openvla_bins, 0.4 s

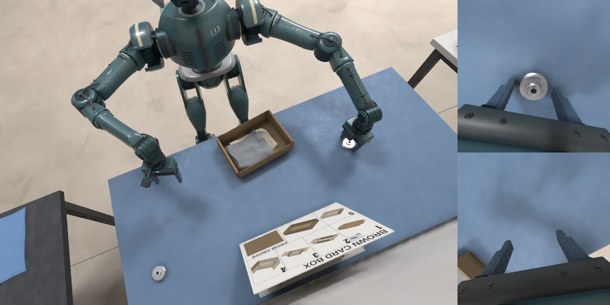R -231 107 915, 12 57 81, -99 8 9, 80. L 523 -43 1036, 10 43 90, 47 78 -42, 68. Base. Camera 1776, -11 -42 -90

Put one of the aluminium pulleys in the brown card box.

128 128 128 128 128 128 186 128 129 130 128 128 128 156 128 128 128
